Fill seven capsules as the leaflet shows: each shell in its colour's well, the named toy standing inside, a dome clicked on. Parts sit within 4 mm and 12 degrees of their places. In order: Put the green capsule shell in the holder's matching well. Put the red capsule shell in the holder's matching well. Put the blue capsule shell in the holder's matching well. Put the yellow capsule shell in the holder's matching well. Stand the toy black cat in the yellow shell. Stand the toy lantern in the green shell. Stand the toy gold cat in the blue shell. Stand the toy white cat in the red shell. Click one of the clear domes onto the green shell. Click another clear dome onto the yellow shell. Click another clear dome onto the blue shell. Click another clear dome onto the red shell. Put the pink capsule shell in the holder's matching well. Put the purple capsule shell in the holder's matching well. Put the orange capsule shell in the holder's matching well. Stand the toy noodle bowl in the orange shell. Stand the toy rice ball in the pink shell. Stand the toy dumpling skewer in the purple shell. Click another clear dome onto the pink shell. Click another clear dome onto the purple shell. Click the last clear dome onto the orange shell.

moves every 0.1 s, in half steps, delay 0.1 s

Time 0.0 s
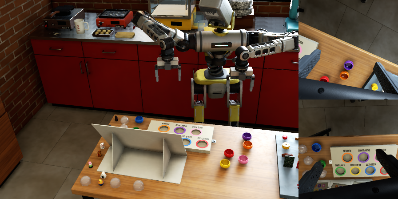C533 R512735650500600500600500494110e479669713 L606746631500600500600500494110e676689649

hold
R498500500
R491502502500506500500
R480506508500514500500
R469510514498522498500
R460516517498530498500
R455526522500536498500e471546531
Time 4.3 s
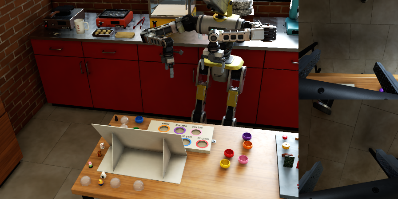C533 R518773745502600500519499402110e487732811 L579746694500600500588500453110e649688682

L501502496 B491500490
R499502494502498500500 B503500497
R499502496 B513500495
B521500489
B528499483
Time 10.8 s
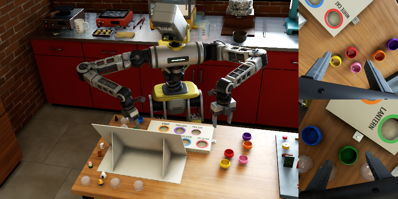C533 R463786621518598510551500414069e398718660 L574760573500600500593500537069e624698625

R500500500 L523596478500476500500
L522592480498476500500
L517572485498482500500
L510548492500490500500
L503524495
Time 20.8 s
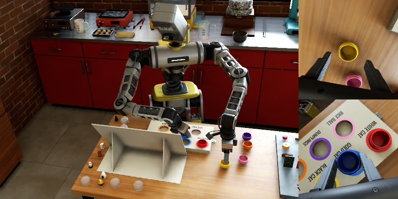C533 R530783591537585538571501430047e452747612 L574786547501600500516500599069e600715613

hold
hold
hold
R496518501
R491534502 L500504500
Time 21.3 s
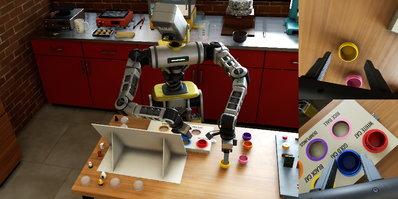C533 R531783590537585538571500430047e453747612 L574786548501600500517500599069e600715613

R492538500 L498518498
R496534499 L498534498
R498528500 L498540500
R500518502 L500536500500500502496
R500508500 L500526500
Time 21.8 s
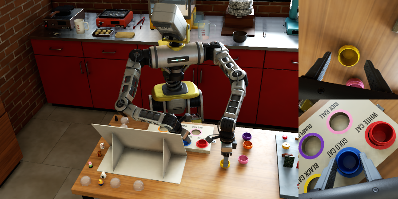C533 R530792591537585538571500430047e452750614 L574793547501600500517500599069e598719612

L500518502
hold
L500502498
R500502500500502500513 L500500498500500500477
hold
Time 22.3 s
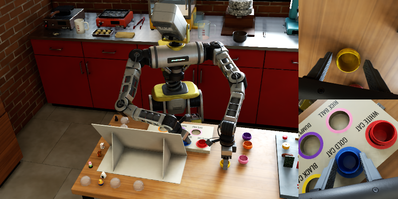C533 R530793591537585538571500430047e452750614 L574797547500600500517500599051e597721613

hold
hold
R500498500
R500482500 L500500500500500500490
R496462501
R475452515500496500500
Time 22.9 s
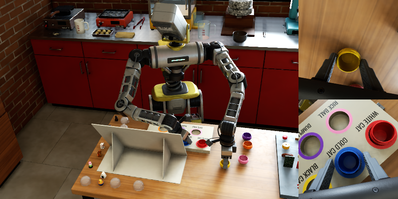C533 R530792591537585537571500429060e452750614 L574797547500600500517500599048e597721613

R451454533502492500495 L500498500
R430468547500486500500 L500482500
R416486555500478500495 L495462503
R411496560502474500500 L474446517
R413498560502474500496 L450446535
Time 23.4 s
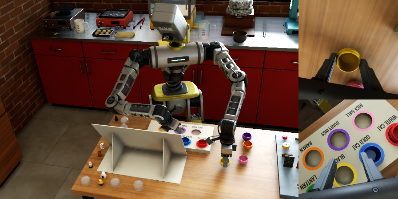C533 R515782600533585541578500437050e438747618 L573793547500600500517500599048e599719613

R411500560502472500500 L431462550
R411500560500472500495 L421482560
R411500558500472500500 L414494563
R411500558502472500496 L412498562
R411500558502472500500 L412500562
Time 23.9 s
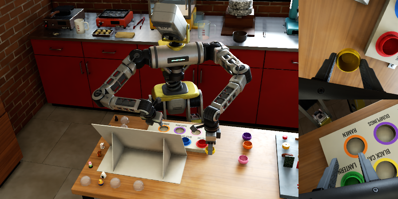C533 R491782616522585548591500458041e419742630 L555784561500600499517501599048e602711613

R411502558502474500497 L414502563
R411502558502474500500 L412500562
R411500558500472500500 L412500562e453488493
R411500556500472500500 L414500563
R410500556500474502500 L414500563
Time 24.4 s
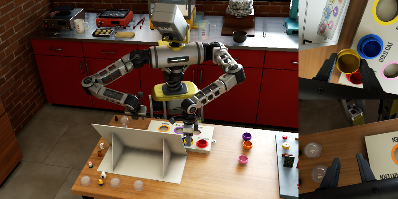C533 R464782634508585552599499485034e402728651 L529784580500600499517501599047e589708611

R411500556500474502500 L415498561
R411502556502474500500 L419500557
R411504556502474500500 L436500546
R416506553500476500500 L455500530
R437504541500482500500 L479500514
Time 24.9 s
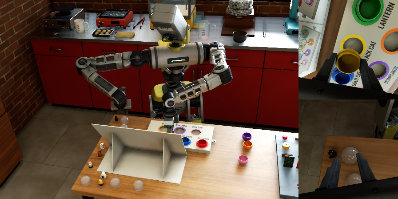C533 R442783648496585553600500507034e397710666 L509784594500600500517500599047e576708610

R458504526500490502500
R479502512
R493500505500498500500 L500500500
hold
hold
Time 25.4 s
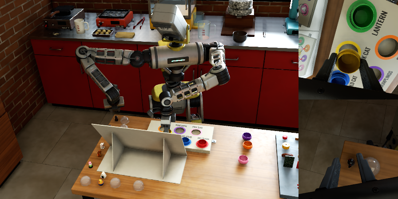C533 R432783655491585552599500516034e397700673 L507784595500600500517500599047e574708611

L502518500
R500504498 L504534499
R500518500 L504540499
R502534502500502500500 L502534498
R502538502 L502526500
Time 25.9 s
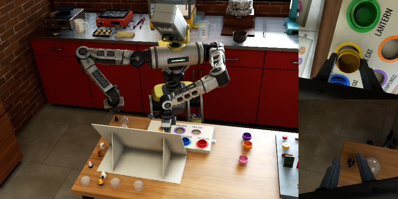C533 R432785655491585552599500516034e397701673 L507790595500600500517500599047e574712610

R502536500500500500496 L502518500
R500526500
R500516500500500500481 L498502500500500498513
R500508500
L500500500
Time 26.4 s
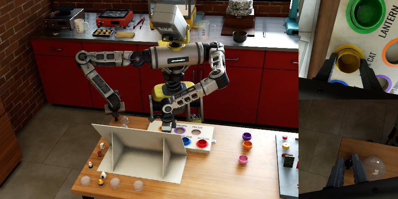C533 R432793655491585553599500516017e397705670 L507794595500600500517500599049e573714611

hold
R502502500 L500496500
R502486500500500500490 L500478500
R505464497500502500500 L505460497
R526446481500512500500 L534452484
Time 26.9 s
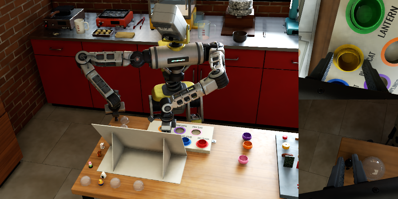C533 R432792655491585553599500516017e397705670 L507792595501600500517500599060e573713611

R552442463500526500500 L565456470500500500503
R574460447500544500500 L588470458
R587480440500560500500 L597488454502500500503
R592494437500568498500 L599496454
R592498437500568498500 L601500455
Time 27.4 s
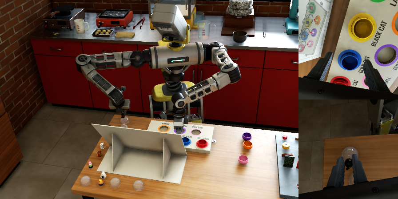C533 R450780643511585552598501478016e397714664 L528783586500600500517500599064e594707611

R590500434500568498500 L601500453
R591500432500570500500 L599500452500500500504
R589500432500570500500e513532466 L599500452e555496519
R587500432498570500500 L601500455
R587500430498568500500 L601500455
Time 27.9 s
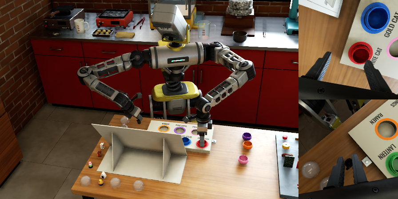C533 R472780626538585538569501428016e400724655 L553783574500600501517500599068e608707615

R587500430498568500500 L599504454
R583500429498570500500 L599504452
R583500429498570500500 L601506453
R581500430498568500500 L599510454
R577500432498564500500 L592514455
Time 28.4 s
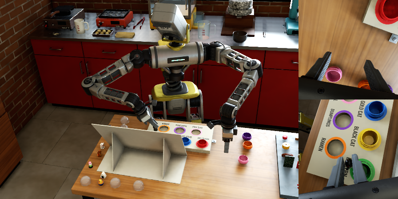C533 R495780607552585507512501401016e407735644 L580783561500600501517499599068e618709620

R562500445498548500500 L574514466
R544500462498530500500 L549512477
R522502482498514500500 L525506489
L507502495
R500500500
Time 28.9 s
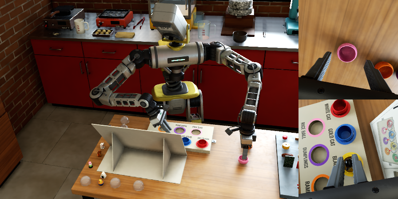C533 R510780594551585486474500403016e417743634 L597787553500600501517499599068e618714620

hold
R498502500
R496516501
R493532505
R495538505
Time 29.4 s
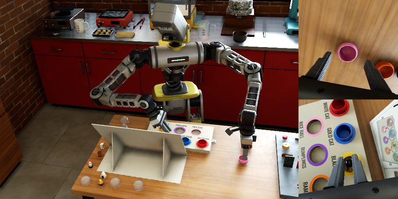C533 R509783595551585486474500403016e417744634 L597787553500600501517499599068e618714620

R498534502
R500526500
R500518500
hold
R500502500500500500511
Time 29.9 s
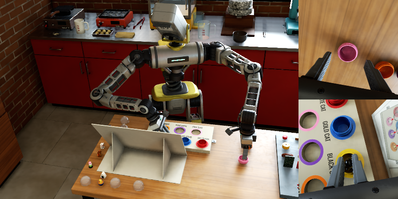C533 R509790595551585486474500403016e417746637 L597786553500600500517500599068e618713620

hold
hold
R500500500
R500496500
R500480500
R493460503
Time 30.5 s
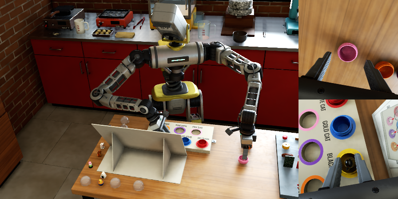C533 R509790595551585486474500403027e417746637 L597787553500600500517500599068e618714620

R464452515501500504500
R433456528502500509503
R411472537505500515500
R398490543506500520500
R393500546506500520500
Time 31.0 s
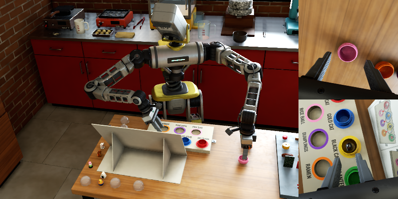C533 R496780601546588488474500403030e408736642 L597787553500600500517500599068e618714620

R393502546506500522500
R393502546506500522500
R393502544506498522503
R393502544508498522500
R393502546508500522500
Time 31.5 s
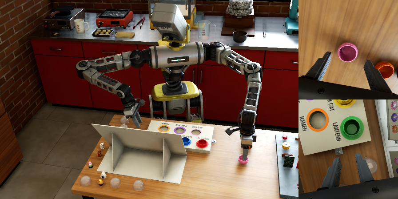C533 R464780614526596493474500403033e397709667 L597787553500600501517499599068e618714620

R393506546506500522500e505422568
R393508546506500522500e510432565
R393510544506500522500
R398512541506500522500
R420512533505500515500
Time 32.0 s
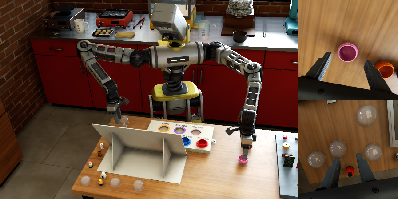C533 R435781627506600499474500403033e400690683 L597786553500600500517500599068e618713620

R447510522502500509500
R473506511501500504500
R491502504
hold
hold
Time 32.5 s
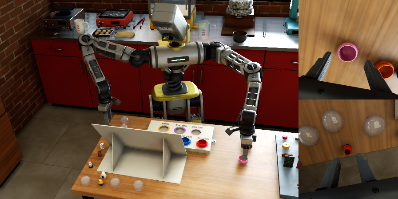C533 R425783631500600500474500403033e401687685 L597787553500600501517499599068e618713620

R502518500
R504536503
R502542502
R500536500500500502496
R500526500
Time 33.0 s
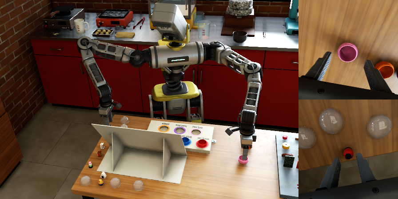C533 R425790631500600500474500403033e400690682 L597787553500600500517499599068e618713620

R502518500
hold
R500502500
hold
R498500500500500500478
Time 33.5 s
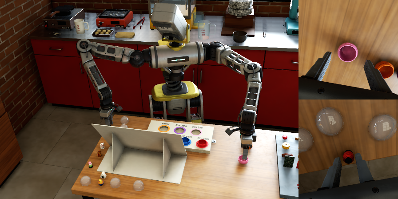C533 R425794632499600500474500403029e399692679 L597787553500600500517500599068e618713620

hold
R500500500
hold
R502492500
R502476500
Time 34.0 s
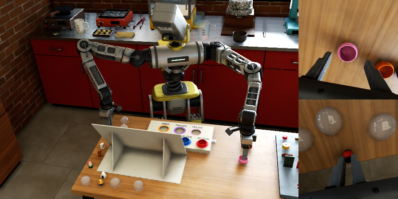C533 R425793632499600500474500403013e399692680 L597787553500600500517500599068e618713620

R514456493
R534442482
R558448473
R579470463
R589488454
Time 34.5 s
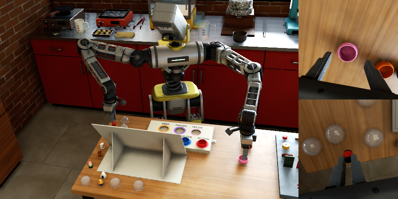C533 R437781626499600500474500403013e398695677 L597787553500600500517500599068e618713620

R591496453
R592500455
R594500455
R593500453
R593500453e555592397
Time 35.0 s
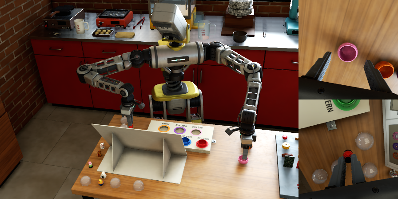C533 R460780614499600500474500403013e399721657 L597787553500600500517500599068e618713620

R592502455e566574401
R590500455
R579500463
R558500473498500498500e547510450
R534500484e524492470
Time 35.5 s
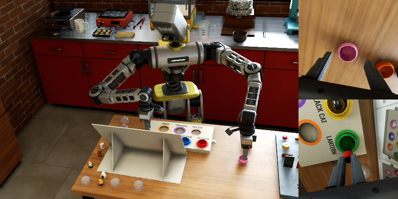C533 R483780603499600501474500403013e417741632 L597787553500600500517500599068e618714620

R514500493e509494487
hold
R500500502500500500500
hold
hold
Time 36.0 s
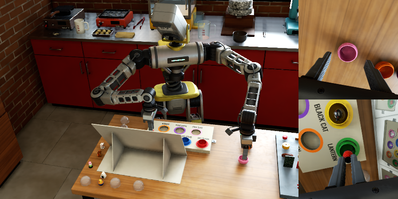C533 R485780601500600500474500403013e420740628 L597787553500600500517499599068e618714620

R500518500
R500534502
R498538502
R500534502
R500526500
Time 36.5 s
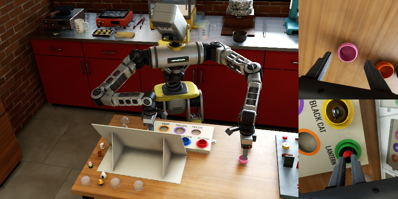C533 R485787602500600500474500403013e420742629 L597787553500600500517500599068e618714620

R500518500
hold
R500502500500500500511
hold
hold
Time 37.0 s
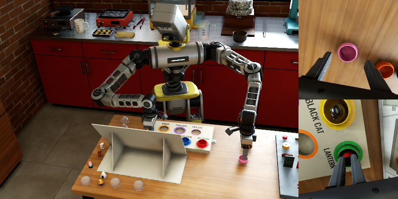C533 R485790602500600500474500403023e420743630 L597787553500600500517500599068e618714620

hold
R500496500
R500482500
R496464501500504500500
R471452504502518502503
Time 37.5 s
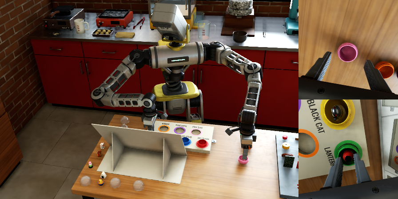C533 R485788602500600500474500403024e420742630 L597787553500600501517499599068e618714620

R443450509501536504506
R420462513503550505500
R405476516505560505504
R399486517505564507500
R399488517505562507500
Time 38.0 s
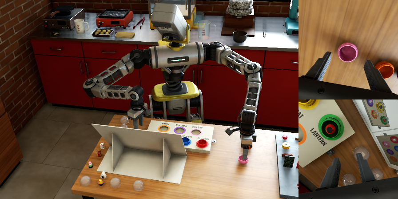C533 R463777606496600504432500427034e406730643 L597787553500600500517499599068e618714620

R399486517505562505500
R399486515507562504500
R400488511507562504500
R401488505507562504500
R402488501510562502500
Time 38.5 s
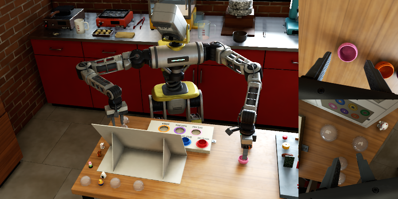C533 R436774609497599513403500478034e397714662 L597787553500600500517500599068e618714620

R405488497512562502500
R410492490512562500500
R414498481515562499500
R420506472517560495500
R430514462518558493500
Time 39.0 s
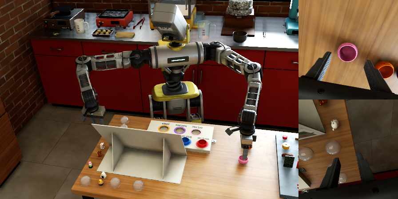C533 R413772606508597523405500531034e397711665 L597787553500600500517500599068e618714620

R445524448520554492500
R461532439521552488500
R489536433519550485500
R516536428518550483500
R542530431515546485500
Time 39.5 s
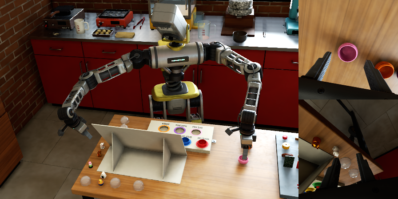C533 R404780589537588530436501577034e406729641 L597787553500600500517500599068e618714620

R561522441511540486500
R560512455506532489500
R551504469504524493500
R532502482503514496500
hold
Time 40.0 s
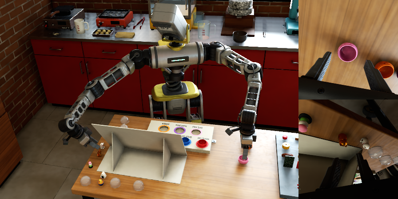C533 R417783579552582524459500591034e412733633 L597787553500600500517500599068e618714620

hold
hold
R500518500498502500500
R502536500
R502540502500502500500
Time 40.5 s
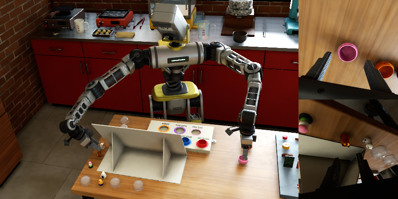C533 R417786578553582522461500592034e413733633 L597787553500600500517500599068e618714620

R502536500500502500496
R500526500
R500518500500500500477
hold
hold
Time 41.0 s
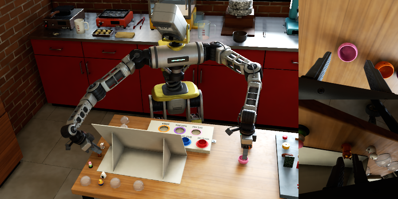C533 R417792578553582522462501592018e414736632 L597786553500600500517500599068e618714620

hold
R500506500
R500488500500500502490
R499470504
R492458519502508498505
R486450530501516496500
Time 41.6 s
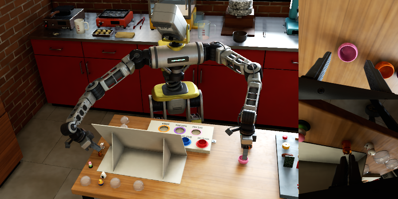C533 R417788579553582521462500593005e413735634 L597787553500600501517499599068e618714620

R489468522501512496500
hold
R500500498
hold
hold
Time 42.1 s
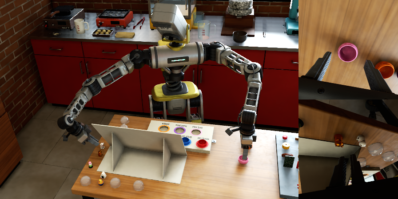C533 R415783582556581518469500595011e408733641 L597787553500600501517499599068e618714620

R505508495500494500523
R510516490500490500500
R513530486500492500500
R513542484
R511538488
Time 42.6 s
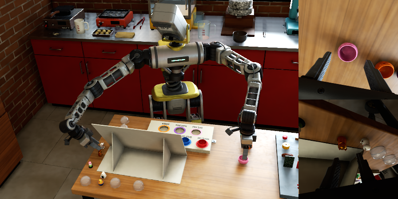C533 R417788580555581521464500593034e411734637 L597787553500600500517500599068e618714620

R505528497
R500522500
R500520500500500500496
R500514498
R500510500500500500480
